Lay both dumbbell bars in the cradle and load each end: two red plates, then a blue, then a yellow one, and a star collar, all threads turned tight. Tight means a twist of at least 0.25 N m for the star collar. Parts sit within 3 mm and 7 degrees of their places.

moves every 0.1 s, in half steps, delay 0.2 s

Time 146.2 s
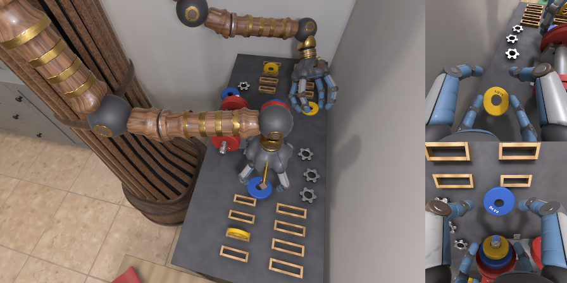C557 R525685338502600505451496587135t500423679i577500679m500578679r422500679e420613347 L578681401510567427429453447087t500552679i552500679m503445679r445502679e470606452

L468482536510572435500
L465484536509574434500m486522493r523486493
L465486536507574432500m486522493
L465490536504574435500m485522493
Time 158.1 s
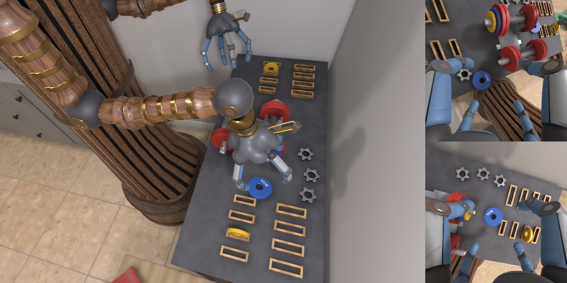C557 R520659329528596492431515429135t500423679i577500679m500578679r422500679e402616356 L500659445514584448521446419135t500577679i577500679m500422679r423500679e386608477

hold
Rt500501501m500499501r501500501
R498498501t500519505i494501503m500491504r509501504
Rt500547506i478503509m500482508r518502508
Rt500572497i468504510m499466510r534503510
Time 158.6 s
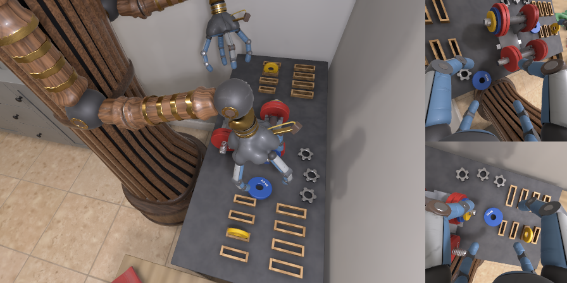C557 R520659328529596492431515429135t500423679i577500679m500578679r422500679e401616356 L500659445514584448521446419135t500577679i577500679m500422679r423500679e387608477

Rt500583478i462504507m499461507r539503507
Rt500559477
hold
Rm500491498r509500499
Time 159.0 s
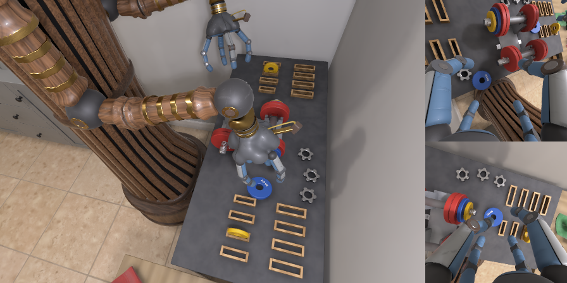C557 R520659328528596492431515429037t500495679i551504690m499551690r449503690e402616356 L500659445514584448521446419135t500577679i577500679m500422679r423500679e387608477

Rt500498501i493499495m500493495r507499495
Rt500492505i492497480m500492479r507498480
Rt500482512i493496458m501498457r501497457
Rt500478514i506496450m501504449r493497450
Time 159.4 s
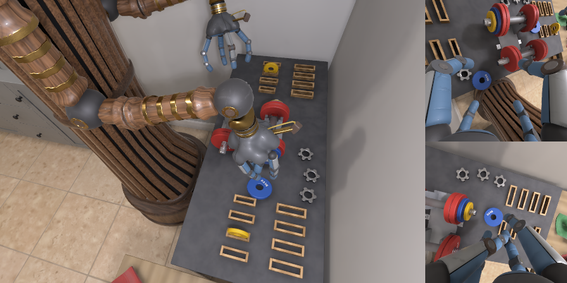C557 R520659328529596492431515429000t500524664i532505689m499532689r469504689e402616356 L500659445514584448521446419135t500577679i577500679m500422679r423500679e387608477

Ri510498466m501503459r488498464
Rt500489506i510499486m500505483
Ri506500497m500505496r495500495
Ri504500496m500502497
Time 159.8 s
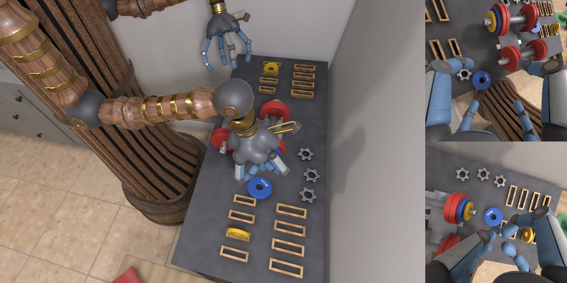C557 R520659328529596492431515429007t500503677i528500638m500530638r471500638e402616356 L500659445514584448521446419135t500577679i577500679m500422679r423500679e387608477

Lt500499500i499500500m500501500
Rr499500499 Lt500481505i494499503m500505503r506500503
Lt500453506i478497509m500518508r522498509
Lt500427497i466496510m499534510r532497510
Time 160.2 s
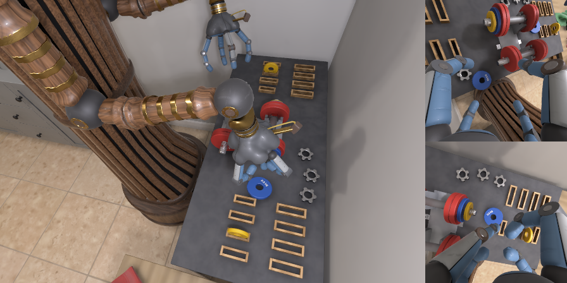C557 R520659328529596492431515429015t500500679i534500633m500534632r466500633e402616356 L500659445514584448521446419135t500577679i577500679m500422679r423500679e387608477

Lt500416478i460496507m499541507r539497507
hold
hold
Lt500490492r509500499
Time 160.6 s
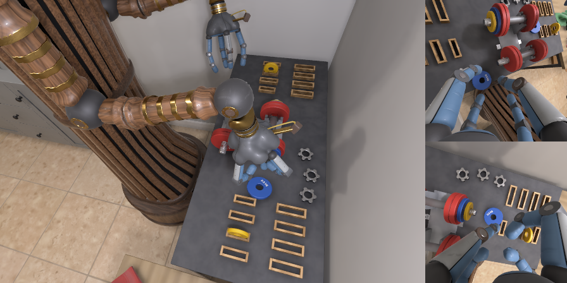C557 R520659328529596492431515429015t500500679i534500632m500534632r466500632e402616356 L500659445514584448521446419036t500505680i550496690m499449690r449497690e387608477

Lt500501501i492501494m500506495r507501494
Lt500511508i493503479m501508481r507502479
Lt500520513i495504458m501504458r501503457
Lt500525515i508504450m501498449r493502450
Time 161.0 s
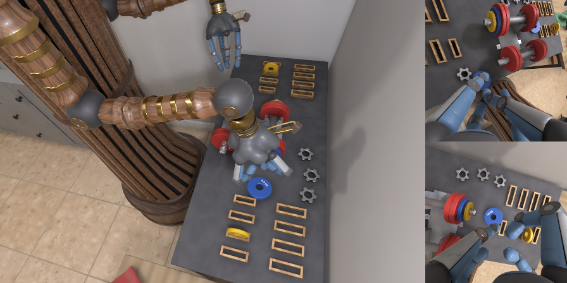C557 R520659328529596492431515429015t500500679i534500632m500534632r466500632e402616356 L500659445514584448521446419000t500475663i530495689m499468689r469497689e387608477

Lt500521513i509502465m501497461r490501467
Li510501486m500500475r492501487
Lt500502501i506500497m500495494r494501497
Li505500497m500497496r497500496
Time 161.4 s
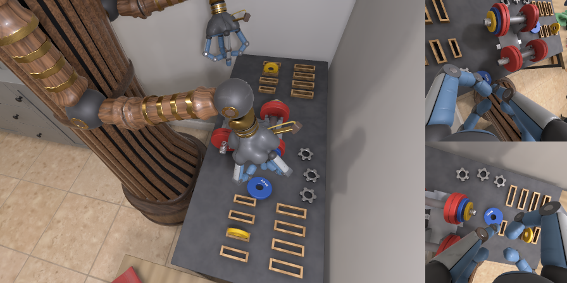C557 R520659328529596492431515429015t500500679i534500632m500534632r466500632e402616356 L500659445514584448521446419007t500498678i527500637m500471639r471499637e387608477

R497502500 L497502500i503500497
R497516500 L497516500
R497538500 L498538501
R498570501 L498570501
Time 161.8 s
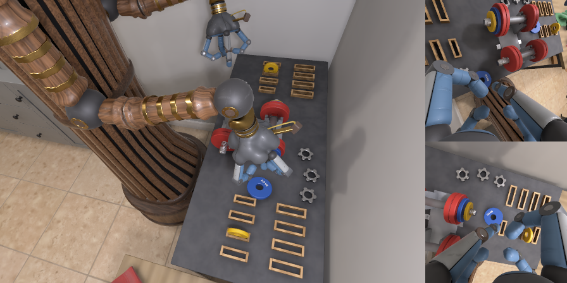C557 R520659328529596492431515429015t500500679i534500632m500534632r466500632e401616356 L500659445514584448521446419014t500500679i534500632m500466632r466500633e386608477

R498596501 L497596500
R497608500 L497606500
R497602500 L498600501
R497576500 L497576503
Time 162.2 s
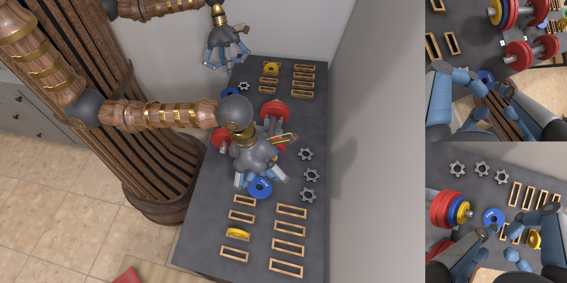C557 R521673328528596492431515429015t500500679i534500632m500534632r466500632e400616357 L500673445513584447521446419014t500500679i534500632m500466632r466500632e387608477

R496546501 L498546501
R497520503 L498518501
hold
L497498500
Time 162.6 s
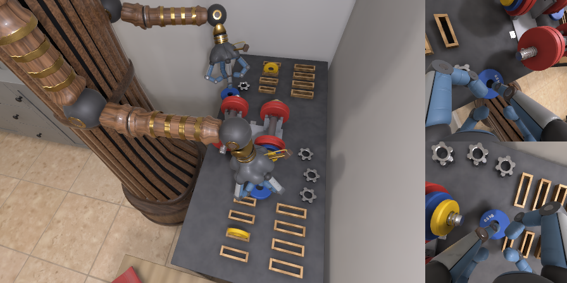C557 R521690328528596492431515429015t500500679i534500632m500534632r466500632e399616357 L500690445513584447521446419014t500500679i534500632m500466632r466500632e389609476

hold
hold
hold
hold
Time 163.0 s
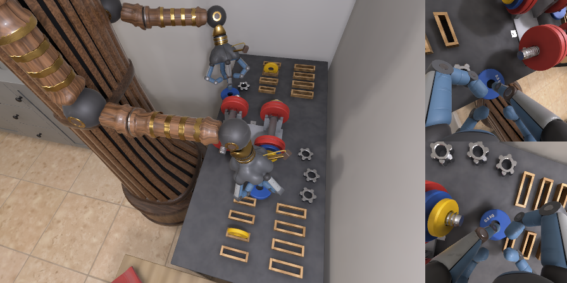C557 R520691329528596492431515429015t500500679i534500632m500534632r466500632e399616358 L500691445514584448521446419014t500500679i534500632m500466632r466500632e389609476

hold
R497504500 L500506500
R497512500 L500514500
R497524500 L502524499
R497530500 L499530498
R497530500 L497530500
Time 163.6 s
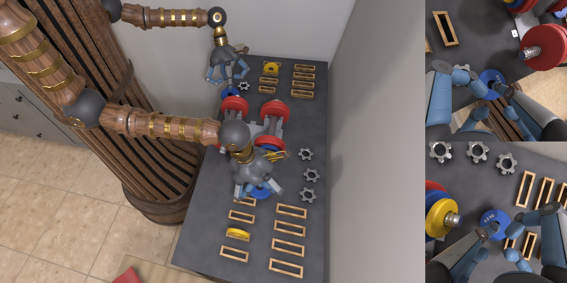C557 R520692328529596492431515429015t500500679i534500632m500534632r466500632e399616358 L500693445514584448521446419014t500500679i534500632m500466632r466500632e389609476

R497526500 L497526500
R497518500 L497518500
R497510500 L497510500
L500504500
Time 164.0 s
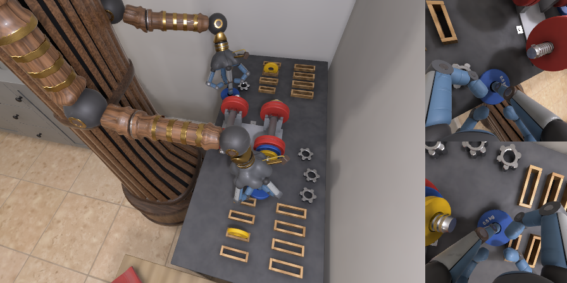C557 R520699328528596492431515429015t500500679i534500632m500534632r466500632e400616357 L500699445514584448521446419014t500500679i534500632m500466632r466500632e391610476

hold
hold
hold
R495500504 L500498497
